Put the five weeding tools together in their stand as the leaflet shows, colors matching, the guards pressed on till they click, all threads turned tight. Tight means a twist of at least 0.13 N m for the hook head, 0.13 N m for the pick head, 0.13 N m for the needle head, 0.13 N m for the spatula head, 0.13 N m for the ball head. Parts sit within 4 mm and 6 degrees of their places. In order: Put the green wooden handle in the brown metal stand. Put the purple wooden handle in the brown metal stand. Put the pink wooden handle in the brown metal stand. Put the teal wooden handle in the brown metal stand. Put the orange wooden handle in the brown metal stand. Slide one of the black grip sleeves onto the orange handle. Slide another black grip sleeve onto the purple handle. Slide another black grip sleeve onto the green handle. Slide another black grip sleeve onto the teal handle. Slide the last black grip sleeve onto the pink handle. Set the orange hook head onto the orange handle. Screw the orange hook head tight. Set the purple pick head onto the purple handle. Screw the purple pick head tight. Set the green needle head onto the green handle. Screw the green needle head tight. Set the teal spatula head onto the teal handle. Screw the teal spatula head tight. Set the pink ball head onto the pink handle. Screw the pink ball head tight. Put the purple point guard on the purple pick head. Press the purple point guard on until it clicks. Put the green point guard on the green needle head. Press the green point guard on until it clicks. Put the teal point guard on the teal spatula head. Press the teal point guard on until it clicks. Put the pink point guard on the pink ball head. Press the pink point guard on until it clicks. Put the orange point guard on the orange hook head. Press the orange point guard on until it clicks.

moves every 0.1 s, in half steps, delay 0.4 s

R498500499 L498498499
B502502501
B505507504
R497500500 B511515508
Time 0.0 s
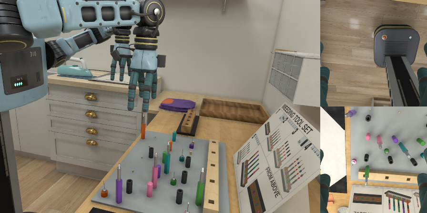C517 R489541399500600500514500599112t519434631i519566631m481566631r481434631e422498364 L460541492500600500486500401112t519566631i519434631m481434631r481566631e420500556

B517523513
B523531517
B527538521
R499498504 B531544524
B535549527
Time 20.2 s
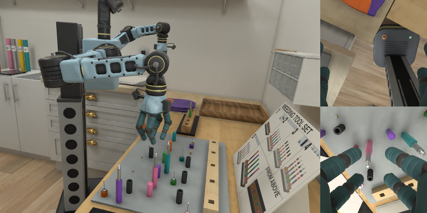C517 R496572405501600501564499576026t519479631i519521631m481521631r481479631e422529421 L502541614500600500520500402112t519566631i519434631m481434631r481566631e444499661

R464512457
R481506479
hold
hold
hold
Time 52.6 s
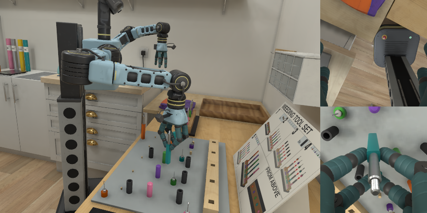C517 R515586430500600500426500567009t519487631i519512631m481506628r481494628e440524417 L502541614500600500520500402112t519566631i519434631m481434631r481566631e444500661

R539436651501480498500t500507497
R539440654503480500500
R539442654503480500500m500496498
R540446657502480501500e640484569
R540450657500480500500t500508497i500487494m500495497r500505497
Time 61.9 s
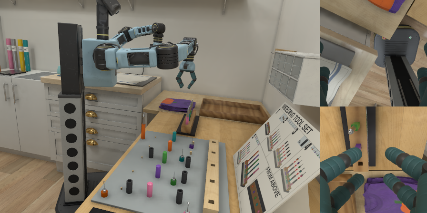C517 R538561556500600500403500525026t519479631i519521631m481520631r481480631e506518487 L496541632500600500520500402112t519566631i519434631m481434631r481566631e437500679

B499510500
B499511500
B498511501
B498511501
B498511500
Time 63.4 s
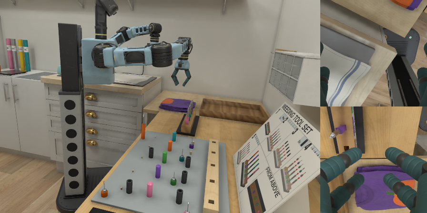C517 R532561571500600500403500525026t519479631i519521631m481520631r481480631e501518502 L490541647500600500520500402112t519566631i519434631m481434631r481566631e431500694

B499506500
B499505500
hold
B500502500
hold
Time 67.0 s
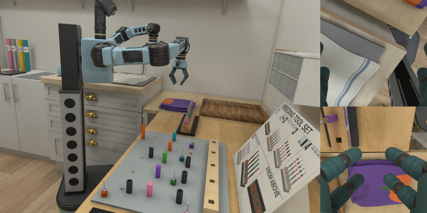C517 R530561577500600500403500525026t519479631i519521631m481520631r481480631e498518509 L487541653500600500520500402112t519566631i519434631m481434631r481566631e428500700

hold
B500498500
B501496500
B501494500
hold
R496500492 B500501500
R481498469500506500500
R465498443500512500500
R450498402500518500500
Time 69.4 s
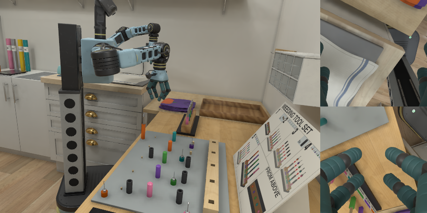C517 R499570512501600501421500562026t519479631i519521631m481520631r481480631e447524456 L488541652500600500520500402112t519566631i519434631m481434631r481566631e429500699

hold
hold
hold
hold
hold
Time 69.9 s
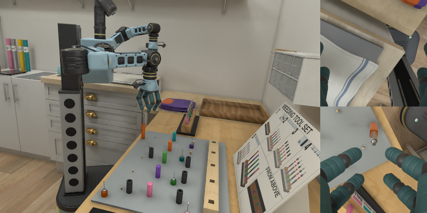C517 R490577494500600501429500570026t519479631i519521631m481520631r481480631e423525455 L488541652500600500520500402112t519566631i519434631m481434631r481566631e429500699

hold
hold
R498498503
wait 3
R497504500500502500500
R499528502500510500500
R500556503500518500500
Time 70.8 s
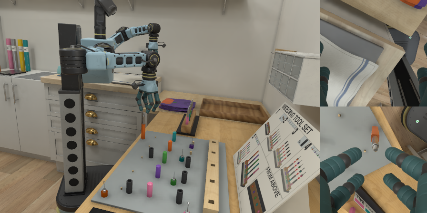C517 R489577493500600500430500571026t519479631i519521631m481520631r481480631e422525455 L488541652500600500520500402112t519566631i519434631m481434631r481566631e429500699

R500576503500518500500
R500584503
R499574502
R497560500t500505500i500495500m500496500r500504500e513504499
R497540500
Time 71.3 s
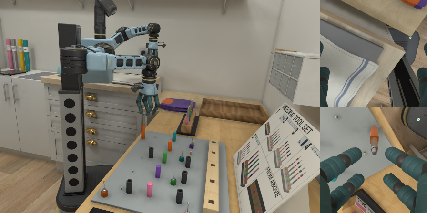C517 R489582493500600500434500575026t519479631i519521631m481520631r481480631e423524455 L488541652500600500520500402112t519566631i519434631m481434631r481566631e429500699

R497526500t500505500i500495500m500496500
Rt500505500i500495500m500496500r500504500
Rt500505500i500495500m500496500
Rt500503500m500496500r500504500
Rt500502499i500496498m500497499
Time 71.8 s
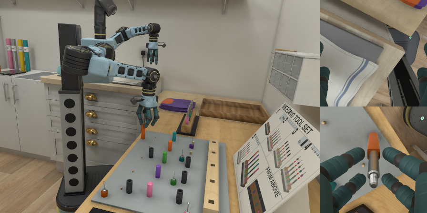C517 R490595493500600500437500577018t519483631i519517631m481517631r481483631e425524455 L488541652500600500520500402112t519566631i519434631m481434631r481566631e429500699

R498496499t500508496i500486494m500489495r500511495
R498490499t500513493i500479489m500482491r500518491
R498478499t500512495i500480491m500485493r500515493
R499466502t500512495i500480491
R499460502t500512495i500479490m500489495r500511495
R499458502
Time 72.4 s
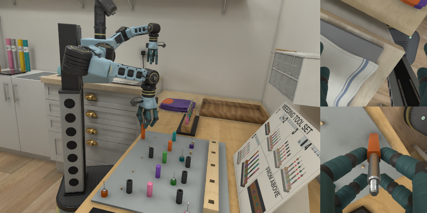C517 R489596493500600500436500577010t519487631i519513631m481510629r481489630e426524455 L488541652500600500520500402112t519566631i519434631m481434631r481566631e429500699

R497468500
hold
Ri500480491m500490495r500510495
hold
Rt500511495i500481491m500491495r500509495
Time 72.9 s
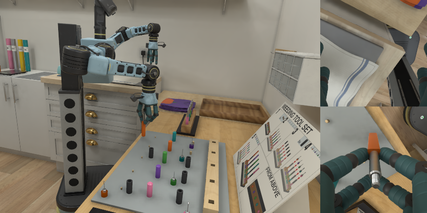C517 R490590493500600500437500577008t519488630i519513631m481505628r481494628e424524455 L488541652500600500520500402112t519566631i519434631m481434631r481566631e429500699

Rt500511496m500491496
R502498504r500509496
R515486523500496500500
R535474547500490500500
R558458577500484500500t500510496i500482492m500492496r500508496
R573450600500480500500i500483492m500493496
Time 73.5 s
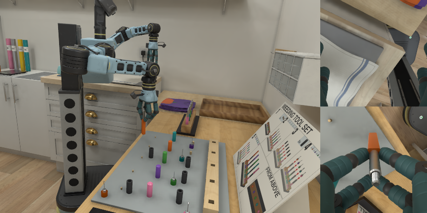C517 R489588493500600500437500577008t519488630i519513631m481505628r481494628e424524455 L488541652500600500520500402112t519566631i519434631m481434631r481566631e429500699

R585444615500476500500i500484493m500494497r500507497
R589444623500474500500t500509497
R592444626501474498500r500506497
R592448628501474498500e655492575
R592452628501474498500m500494497e644486587
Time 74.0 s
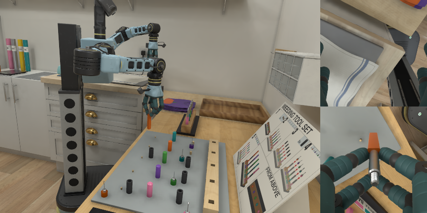C517 R497583503500600500431500573008t519488630i519513631m481506628r481494628e438525455 L488541652500600500520500402112t519566631i519434631m481434631r481566631e429500699

R594456629501472498500i500485494m500495498e633482599
R594462629501472498500t500508497i500486494r500505498e621484609
R594466629501472498500m500496498e608480620
R594476629501472498500r500504498
R596484631501472496500i500487495
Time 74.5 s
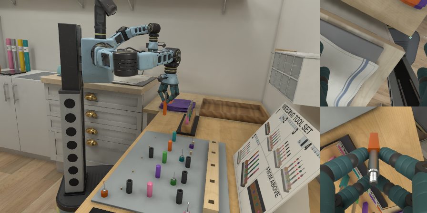C517 R515573527499600500420500560009t519488631i519513631m481506628r481494628e470524466 L488541652500600500520500402112t519566631i519434631m481434631r481566631e429499699

R597494632501472496500m500496498
R595504628501474496500
R588534618502476497500
R577564602502478497500
R560584578501482496500
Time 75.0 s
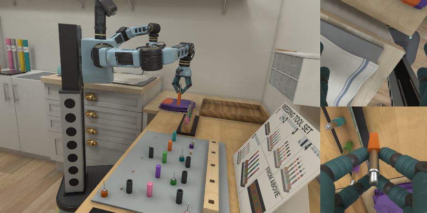C517 R534567552498600500410499544009t519488631i519513631m481506628r481493628e492521490 L488541652500600500520500402112t519566631i519434631m481434631r481566631e429500699

R545584554501486496500
R528566533
R517542517
R509522504501498496500
R503510500
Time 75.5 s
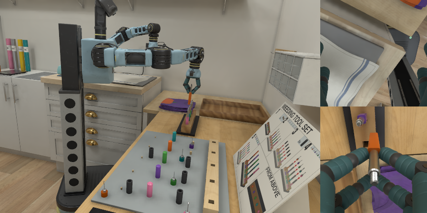C517 R551574575498600500404498528009t519488631i519513631m481506628r481493628e500523518 L488541653500600500520500402112t519566631i519434631m481434631r481566631e429500699

hold
R500502497501500498500
hold
hold
hold
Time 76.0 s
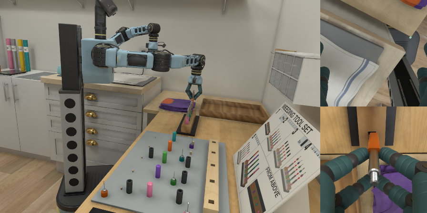C517 R555583580499600500403499525009t519488631i519513631m481506628r481493628e501527526 L488541652500600500520500402112t519566631i519434631m481434631r481566631e429500699

hold
R498498496
hold
hold
hold
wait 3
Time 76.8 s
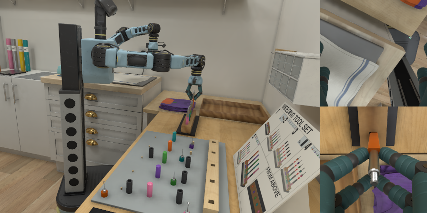C517 R555583580500600500403500525009t519488631i519513631m481506628r481493628e501528525 L488541652500600500520500402112t519566631i519434631m481434631r481566631e429500699

R500502500
R502504501
R502508501
R500512500
R498514499
R498514499
R497514498
R497514498
R497512498
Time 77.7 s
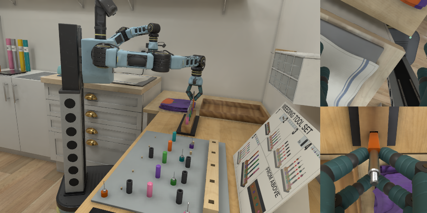C517 R555584580500600500403500525009t519488631i519513631m481506628r481493628e501528526 L488541652500600500520500402112t519566631i519434631m481434631r481566631e429500699

hold
hold
hold
hold
R500508497e501498508
